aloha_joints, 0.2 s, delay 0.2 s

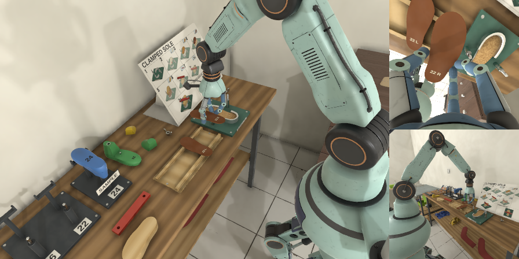R joints 36 26 106 8 42 71, 374 -280 117, 0 1 -100, -39 -92 -1, 38, tips 0 -61 148, 8 5 146, -10 4 147. Torso joints 265. Base. Camera 221 534 801, 20 -70 -68, -98 -21 -7
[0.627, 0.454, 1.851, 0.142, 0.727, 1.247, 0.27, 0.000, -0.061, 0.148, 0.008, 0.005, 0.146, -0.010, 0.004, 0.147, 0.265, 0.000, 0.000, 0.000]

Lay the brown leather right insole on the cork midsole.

[0.806, 0.535, 1.728, 0.148, 0.790, 1.056, 0.16, 0.000, -0.057, 0.148, 0.008, 0.004, 0.146, -0.009, 0.000, 0.146, 0.265, 0.000, 0.000, 0.000]
